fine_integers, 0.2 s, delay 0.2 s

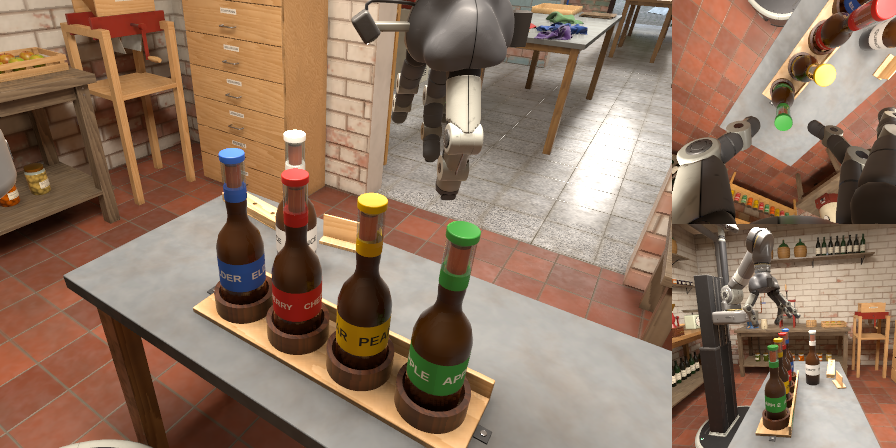R 438 -486 408, 2 0 -100, 78 63 2, 65, tips 0 -45 176, 30 121 160, 0 43 178, -30 123 159. Camera -15 -685 612, 68 51 -52, 61 -79 3
43834,-48607,40792,13487,28161,160,6498,0,-4491,17554,3034,12090,16006,0,4337,17818,-3034,12275,15884

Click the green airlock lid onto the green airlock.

42159,-46783,41311,13545,28220,200,6558,0,-4551,17559,3034,12353,15789,0,4313,17837,-3034,12503,15651
